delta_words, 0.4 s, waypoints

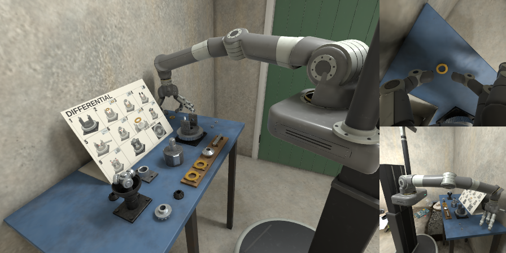R -136 488 1085, 5 100 1, 99 -5 14, 37, tips 0 -31 158, 30 125 157, 0 29 160, -30 122 159. Base. Camera 520, -3 47 88, 100 7 0

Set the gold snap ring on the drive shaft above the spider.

R right 1 down 28 open 1t500500500i500499500m500500500r500503497 B500500500
